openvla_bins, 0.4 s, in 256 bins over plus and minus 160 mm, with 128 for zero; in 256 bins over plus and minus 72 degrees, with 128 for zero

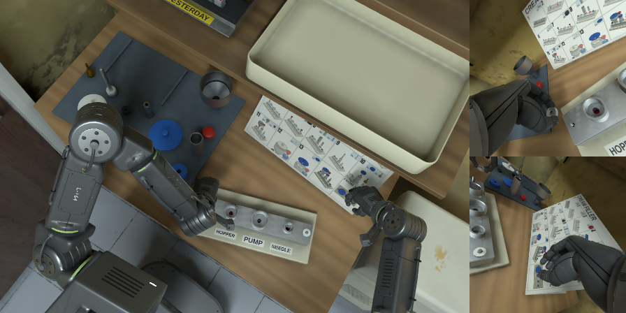R 309 130 1115, -5 33 94, -38 -88 29, 8, tips 12 29 104, 20 50 105, 5 50 105, -8 34 56, -18 32 50. L -64 107 1155, -5 32 95, -18 93 -32, 14, tips 13 -25 104, 20 -51 105, 5 -52 105, -8 -35 47, -18 -35 43. Base. Camera 1251, 5 -33 -94

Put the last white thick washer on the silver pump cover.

128 128 128 128 128 128 25 128 128 128 128 128 128 128 128 128 128 128 128 128 128 128 129 135 137 128 128 128 0 126 128 129 128 128 128 128 128 128 128 128 128 128 128 128 128 128 128
